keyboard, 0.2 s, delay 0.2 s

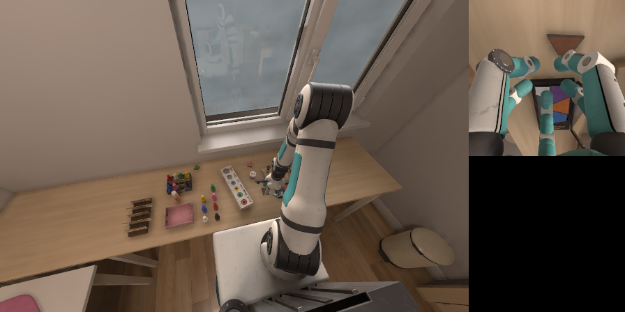R 221 843 429, 1 100 -1, 73 0 69, 39, tips 0 -27 146, 26 -8 147, 16 22 147, -16 22 146, -27 -9 147. Base. Camera 908, 0 77 63, 100 0 0

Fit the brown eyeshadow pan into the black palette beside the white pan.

> a7 f1 w5 e16
